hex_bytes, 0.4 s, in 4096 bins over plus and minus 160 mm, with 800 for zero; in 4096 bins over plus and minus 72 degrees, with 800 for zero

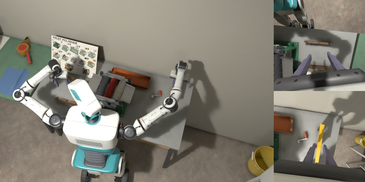R 336 1640 1053, -1 100 1, 96 2 -29, 33. L -531 1619 1035, 0 100 0, -100 0 6, 70. Base. Camera 1832, 2 85 52, 100 -2 0

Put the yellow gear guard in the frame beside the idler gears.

8047FB969800800800FFF800800800800800800740800800800
